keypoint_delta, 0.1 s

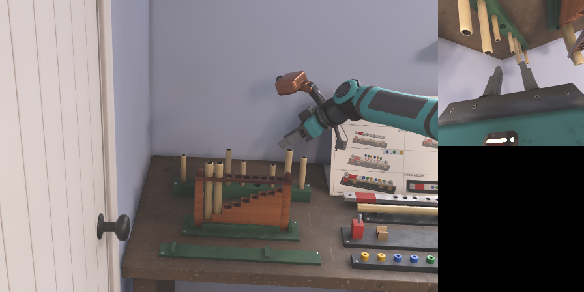R 210 810 1713, -69 67 28, -38 0 -92, 35. Camera 1008, 2 44 90, 100 -3 0

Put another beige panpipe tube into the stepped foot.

R525525526500501502500501502
